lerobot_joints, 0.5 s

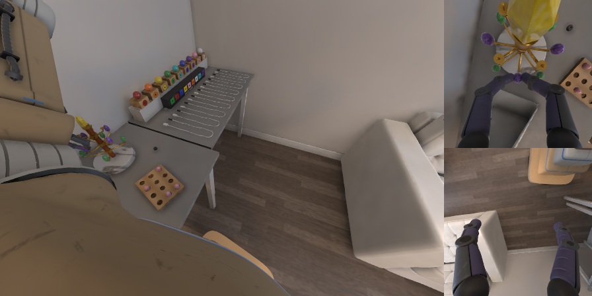R joints -22 139 31 113 -68 39 55, 340 -374 303, 0 0 -100, 0 100 0, 126, tips 0 -74 146, 0 74 147. L joints 129 45 88 107 66 5 -125, 114 674 162, 22 13 -97, 51 -86 0, 9, tips 0 13 145, 0 -13 146. Torso joints 482. Base. Head 32 50. Camera 86 43 586, 54 34 -77, 53 -85 0
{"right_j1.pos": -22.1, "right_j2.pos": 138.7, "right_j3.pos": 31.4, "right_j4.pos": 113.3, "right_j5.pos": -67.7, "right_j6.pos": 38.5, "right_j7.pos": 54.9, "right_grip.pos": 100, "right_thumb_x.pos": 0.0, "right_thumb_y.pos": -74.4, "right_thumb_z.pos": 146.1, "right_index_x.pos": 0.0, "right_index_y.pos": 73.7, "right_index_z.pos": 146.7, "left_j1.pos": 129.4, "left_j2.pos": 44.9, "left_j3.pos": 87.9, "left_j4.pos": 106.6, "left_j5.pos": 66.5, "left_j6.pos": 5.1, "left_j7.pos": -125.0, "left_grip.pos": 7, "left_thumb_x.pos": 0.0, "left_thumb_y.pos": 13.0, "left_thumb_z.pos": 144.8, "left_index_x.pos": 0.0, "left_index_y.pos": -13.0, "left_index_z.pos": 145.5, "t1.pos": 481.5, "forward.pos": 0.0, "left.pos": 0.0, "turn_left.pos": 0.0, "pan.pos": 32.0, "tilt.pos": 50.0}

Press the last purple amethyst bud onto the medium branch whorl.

{"right_j1.pos": -22.2, "right_j2.pos": 138.8, "right_j3.pos": 31.5, "right_j4.pos": 113.3, "right_j5.pos": -67.6, "right_j6.pos": 38.5, "right_j7.pos": 55.0, "right_grip.pos": 100, "right_thumb_x.pos": 0.0, "right_thumb_y.pos": -74.4, "right_thumb_z.pos": 146.1, "right_index_x.pos": 0.0, "right_index_y.pos": 73.6, "right_index_z.pos": 146.8, "left_j1.pos": 129.6, "left_j2.pos": 44.9, "left_j3.pos": 87.4, "left_j4.pos": 106.5, "left_j5.pos": 66.7, "left_j6.pos": 5.4, "left_j7.pos": -125.1, "left_grip.pos": 21, "left_thumb_x.pos": 0.0, "left_thumb_y.pos": 23.6, "left_thumb_z.pos": 145.4, "left_index_x.pos": 0.0, "left_index_y.pos": -23.1, "left_index_z.pos": 146.0, "t1.pos": 481.7, "forward.pos": 0.1, "left.pos": 0.2, "turn_left.pos": 0.0, "pan.pos": 31.9, "tilt.pos": 50.0}
